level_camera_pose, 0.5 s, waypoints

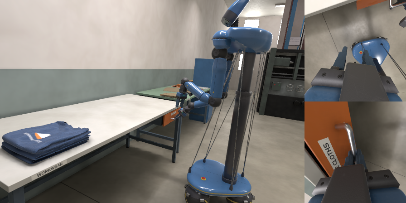R 300 575 1970, -61 73 33, 64 69 -34, 12. L 271 369 1670, -12 99 7, 80 6 60, 46. Base. Camera 1266, 1 20 98, 100 -7 0
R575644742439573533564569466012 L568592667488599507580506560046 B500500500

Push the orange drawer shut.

R572644744439572533564570466000
